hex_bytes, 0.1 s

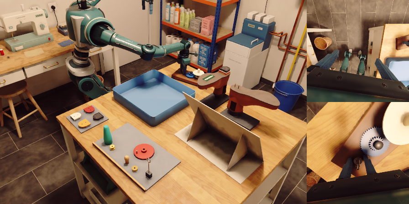R 210 941 1626, 0 100 0, 35 0 -94, 34. L -47 611 1975, 0 100 0, 47 0 -88, 110. Base. Camera 985, 0 60 80, 100 0 0

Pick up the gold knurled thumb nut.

7FA7FD76D800800800B1A800800800800800800000800800800
